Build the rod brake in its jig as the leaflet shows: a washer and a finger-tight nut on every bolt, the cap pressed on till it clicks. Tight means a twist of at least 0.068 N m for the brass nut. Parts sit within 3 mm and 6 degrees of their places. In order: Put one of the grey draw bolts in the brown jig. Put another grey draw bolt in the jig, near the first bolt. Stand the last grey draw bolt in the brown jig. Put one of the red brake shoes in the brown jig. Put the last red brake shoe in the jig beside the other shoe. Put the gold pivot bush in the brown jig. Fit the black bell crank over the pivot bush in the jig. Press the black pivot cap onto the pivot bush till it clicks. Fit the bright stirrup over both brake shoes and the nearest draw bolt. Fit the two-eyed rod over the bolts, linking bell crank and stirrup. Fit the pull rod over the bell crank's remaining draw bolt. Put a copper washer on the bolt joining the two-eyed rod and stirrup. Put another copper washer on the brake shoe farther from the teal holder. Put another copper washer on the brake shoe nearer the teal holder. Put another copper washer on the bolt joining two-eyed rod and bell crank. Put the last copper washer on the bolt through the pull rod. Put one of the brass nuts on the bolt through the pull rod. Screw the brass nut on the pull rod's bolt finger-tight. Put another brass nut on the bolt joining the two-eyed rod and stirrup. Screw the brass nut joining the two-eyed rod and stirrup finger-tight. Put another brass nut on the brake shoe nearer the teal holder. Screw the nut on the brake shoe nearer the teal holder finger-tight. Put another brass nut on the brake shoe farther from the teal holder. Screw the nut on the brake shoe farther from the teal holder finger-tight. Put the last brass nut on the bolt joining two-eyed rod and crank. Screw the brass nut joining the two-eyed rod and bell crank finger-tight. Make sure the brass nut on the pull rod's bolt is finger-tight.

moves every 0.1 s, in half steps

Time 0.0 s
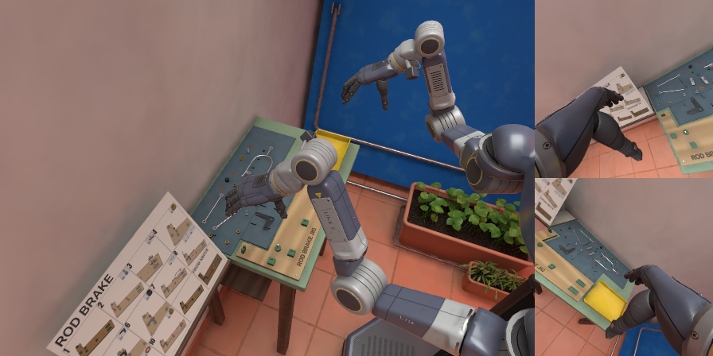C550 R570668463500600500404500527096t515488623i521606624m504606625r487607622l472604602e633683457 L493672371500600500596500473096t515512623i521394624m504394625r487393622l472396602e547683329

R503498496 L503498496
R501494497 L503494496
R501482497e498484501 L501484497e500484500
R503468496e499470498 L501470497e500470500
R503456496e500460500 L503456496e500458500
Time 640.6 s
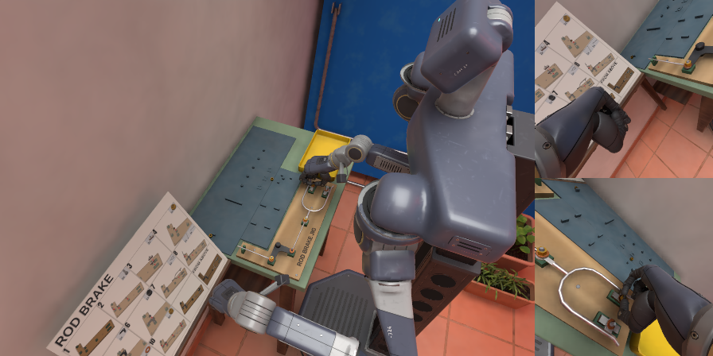C550 R537746450497600502405496530000t515535606i520556608m506544569r490542562l479541556e631701403 L476736339500600500566500425000t521456580i518453624m506456574r490460566l478461560e560691283

Ri499496498
Rt502500500i499500500
Rt501499499i499503500
Rt501498499i499505500
Rt500498499i500504499
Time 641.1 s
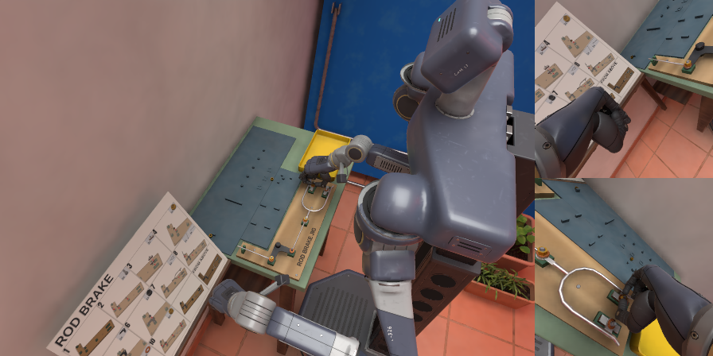C550 R537746449497600502405496530003t518533606i518559608m506544569r490542562l479541556e631701403 L476735339500600500566500425000t521456580i518453624m506456574r490460566l478461560e560691283

Rt496499500i504502500
Rt492501500i507499500
Rt490502500i508496500
Rt493503500
Rt499504500i501495499
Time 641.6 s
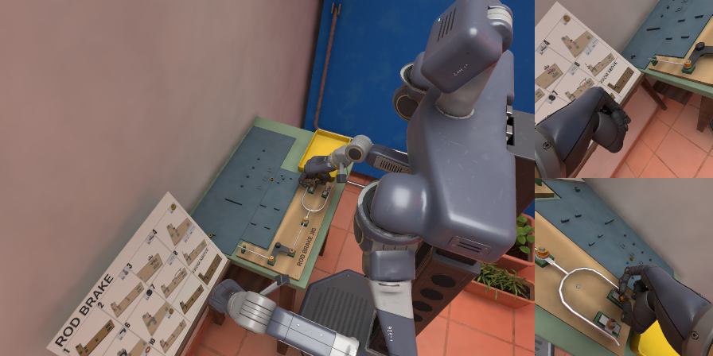C550 R537746449497600502405496530001t508534606i527557608m506544569r490542562l479541556e631701403 L476736339500600500566500425000t521456580i518453624m506456574r490460566l478461560e560691283

Rt503506499i497494498
Rt505507499i496493498
Rt505505499
hold
Rt506504498i497497498
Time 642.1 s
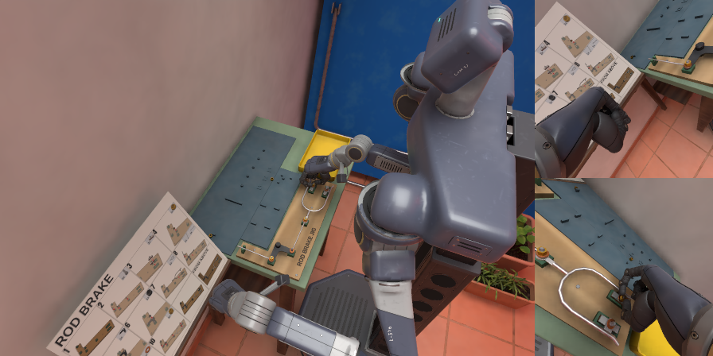C550 R537746450496600502405496530000t510537607i525554608m506544569r490542562l479541556e631701403 L477735339500600500566500425000t521456580i518453624m506456574r490460566l478461560e560691283

Ri496497498
Rt507504497
Rt506504497i496496497
Rt506505497
Rt505505497
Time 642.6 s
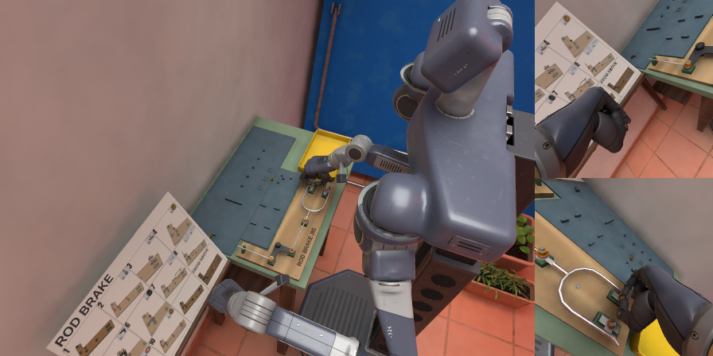C550 R537746450496600502405496530000t516535606i519556608m506544569r490542562l479541556e631701403 L476736339500600500566500425000t521456580i518453624m506456574r490460566l478461560e560691283

Ri500496498
Rt502499500i500501500
Rt501498499i499504499
Ri500505499
Rt497499500i502503500
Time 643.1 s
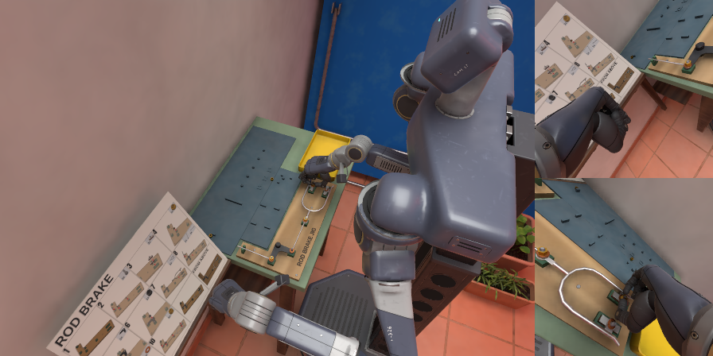C550 R537746449497600502405496530003t518533605i518559607m506544569r490542562l479541556e631701403 L476735339500600500566500425000t521456580i518453624m506456574r490460566l478461560e560691283

Rt493500500i506500500
Rt490501500i508497500
Rt491502500i507496500
Rt497503500i503495500
Rt502505499i499494499
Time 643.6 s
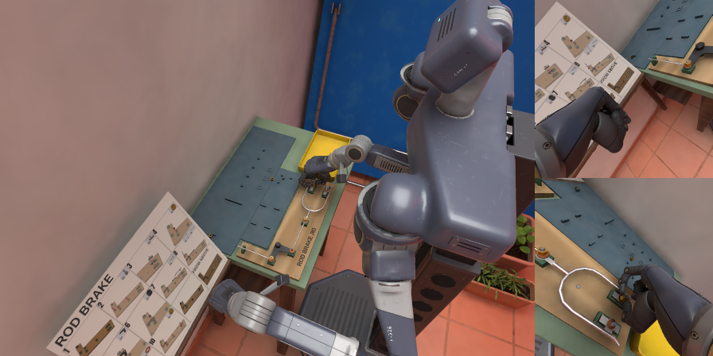C550 R537746449497600502405496530001t507535606i527556608m506544569r490542562l479541556e631701403 L476735339500600500566500425000t521456580i518453624m506456574r490460566l478461560e560691283

Rt505507499i496493498
Rt505505499i496495498
Rt505504499
Ri497497498
Rt506504498
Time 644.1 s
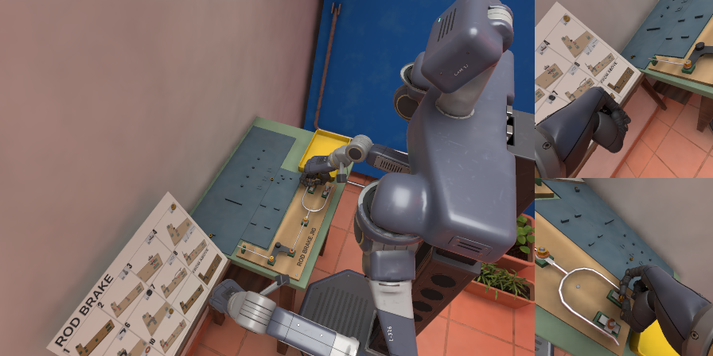C550 R537746450496600502405496530000t511537606i524554608m506544569r490542562l479541556e631701403 L476735339500600500566500425000t521456580i518453624m506456574r490460566l478461560e560691283

Ri497497497
Rt506504497i497496497
Rt506504497i497496497
Ri497496497
Rt504505498
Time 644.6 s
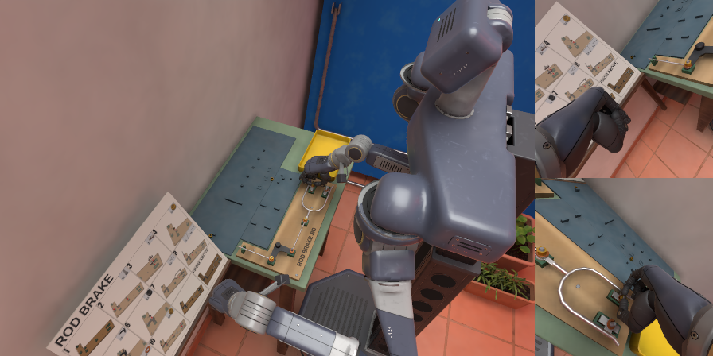C550 R537746450497600502405496530000t516535606i519556608m506544569r490542562l479541556e631701403 L476735339500600500566500425000t521456580i518453624m506456574r490460566l478461560e560691283

Rt502500500i499501500
Rt502499500i500503500
Rt501498500i499505500
Rt499498499i501504499
Rt495499500i504501500
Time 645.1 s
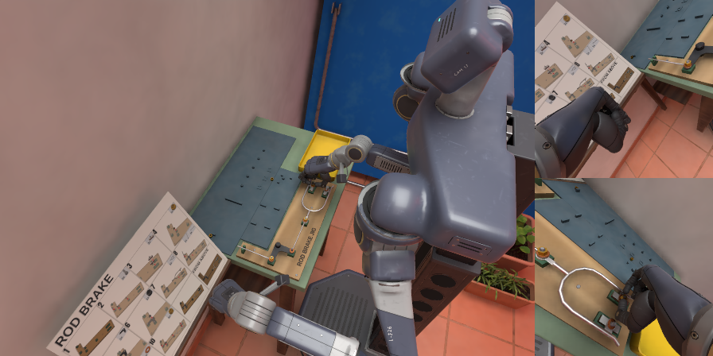C550 R537746449497600502405496530004t518533606i518560608m506544569r490542562l479541556e631701403 L476735339500600500566500425000t521456580i518453624m506456574r490460566l478461560e560691283

Rt491501500i508498500
Rt491502500i508496500
Rt494503500i504496500
Rt500505499i500495499
Rt504507499i497493498
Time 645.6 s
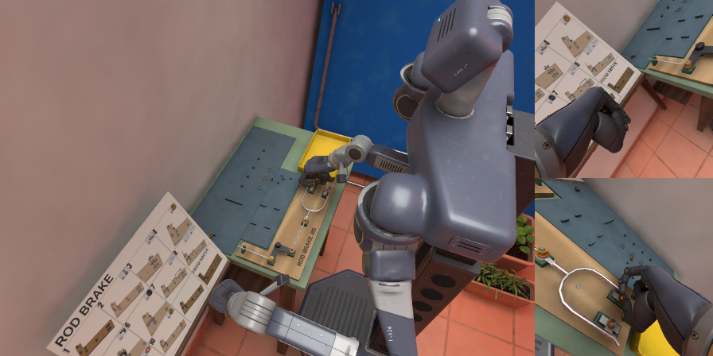C550 R537746449497600502405496530000t508537606i526555607m506544569r490542562l479541556e631701403 L476735339500600500566500425000t521456580i518453624m506456574r490460566l478461560e560691283

Rt505507499i496493498
Rt505504499i497496499
hold
Rt506503498i497497498
Ri497497497
